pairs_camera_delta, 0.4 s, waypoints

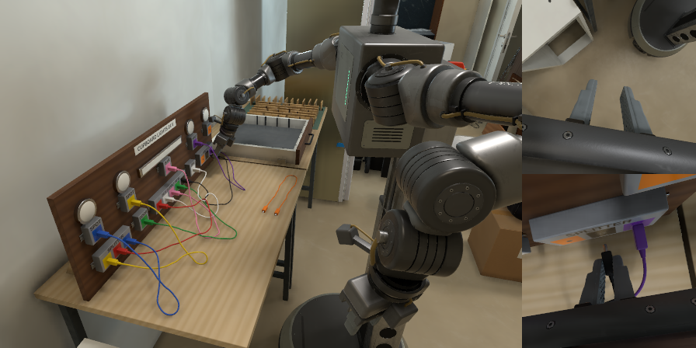R -196 -86 1506, -42 73 54, 26 -47 84, 12. L 162 233 547, -11 73 67, 91 -20 37, 32. Base. Camera 1572, 0 -87 -49

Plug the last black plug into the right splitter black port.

R: position x=-12 y=-3 z=+2 rotation rx=+0.0 ry=+0.0 rz=-0.1 grip=-12 | L: position x=+0 y=+0 z=+0 | base forward=+0 left=+0 turn_left=+0.0
